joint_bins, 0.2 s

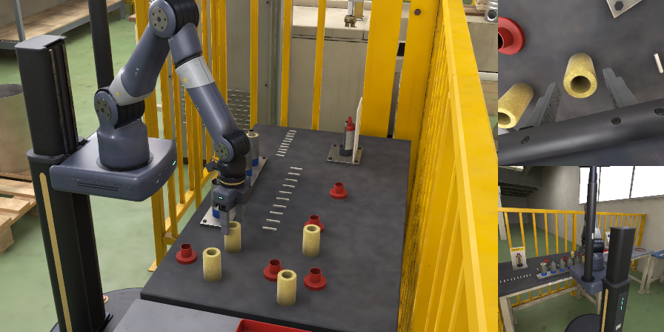R joints 24 45 99 0 37 -8, 437 -163 79, 0 1 -100, 27 96 1, 60. Torso joints 576. Base. Camera 813 -1412 908, -23 86 -45, 97 26 0

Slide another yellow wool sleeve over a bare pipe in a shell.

128 128 130 128 124 128 46 128 128 128 128
